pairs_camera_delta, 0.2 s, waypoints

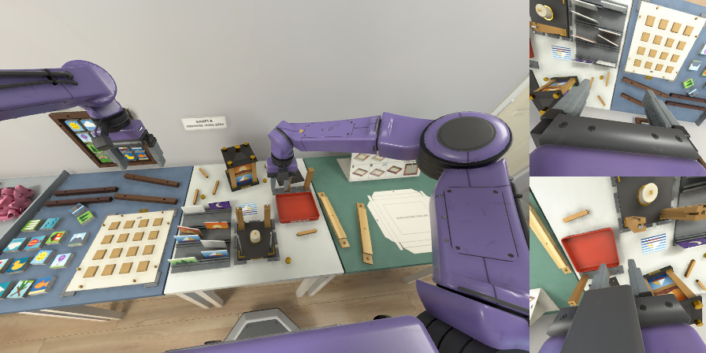R 53 35 646, -1 69 72, -100 6 -7, 37. L -354 -41 511, 0 67 74, -99 8 -8, 94. Base. Camera 701, 0 -67 -74

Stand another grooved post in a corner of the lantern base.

R: position x=+38 y=-34 z=+45 rotation rx=+0.5 ry=+0.2 rz=-0.2 | L: position x=+0 y=+0 z=+0 | base forward=+0 left=+0 turn_left=+0.0
